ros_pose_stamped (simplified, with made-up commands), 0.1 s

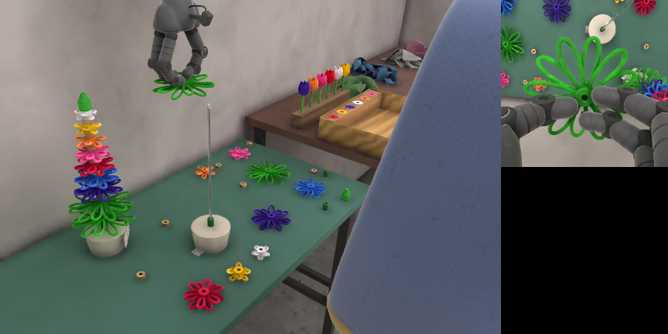R 701 74 362, 0 -1 -100, -27 96 -1, 7, tips 0 -19 159, 15 17 161, -15 5 158. Camera -119 553 674, 67 -56 -49, -63 -78 3
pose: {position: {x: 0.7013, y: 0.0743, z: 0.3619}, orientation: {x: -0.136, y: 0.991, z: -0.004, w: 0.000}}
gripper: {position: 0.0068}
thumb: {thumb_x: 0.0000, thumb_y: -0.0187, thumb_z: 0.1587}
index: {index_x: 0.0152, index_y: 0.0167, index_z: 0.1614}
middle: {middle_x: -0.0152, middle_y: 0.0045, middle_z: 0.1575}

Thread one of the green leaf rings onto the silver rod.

pose: {position: {x: 0.6582, y: 0.0808, z: 0.3874}, orientation: {x: -0.108, y: 0.994, z: -0.002, w: -0.005}}
gripper: {position: 0.0000}
thumb: {thumb_x: 0.0000, thumb_y: -0.0137, thumb_z: 0.1567}
index: {index_x: 0.0152, index_y: 0.0067, index_z: 0.1564}
middle: {middle_x: -0.0152, middle_y: 0.0044, middle_z: 0.1576}
